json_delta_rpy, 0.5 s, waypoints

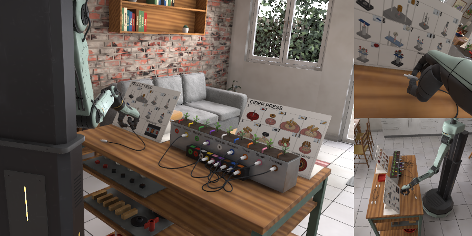R 714 15 909, 23 15 -96, 61 -79 2, 0, tips 22 41 128, 25 67 130, 8 54 75, -13 50 68. Base. Camera -909 -567 1468, 94 18 -28, 20 -98 5

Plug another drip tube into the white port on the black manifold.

{"arm": {"position": {"x": -21.2, "y": -82.6, "z": 91.7}, "rotation": {"roll": -3.8, "pitch": -0.1, "yaw": -2.8}, "thumb": {"thumb_x": 3.1, "thumb_y": 19.2, "thumb_z": -10.2}, "index": {"index_x": 2.6, "index_y": -15.6, "index_z": -9.6}, "middle": {"middle_x": 0.0, "middle_y": 0.0, "middle_z": 0.3}, "ring": {"ring_x": 0.0, "ring_y": 0.8, "ring_z": -0.2}}}
